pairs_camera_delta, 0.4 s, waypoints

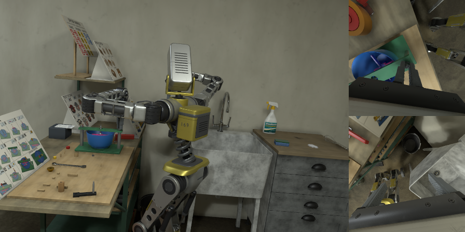R -7 -107 1934, -9 98 20, 56 -12 82, 110. L -327 66 1634, -9 98 20, 78 19 -60, 12. Base. Camera 580, 9 -98 -20

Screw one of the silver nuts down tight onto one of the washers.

R: position x=+0 y=+0 z=+0 | L: position x=+0 y=+1 z=+0 rotation rx=-4.2 ry=+47.0 rz=+9.6 grip=-12 | base forward=+0 left=+0 turn_left=+0.0
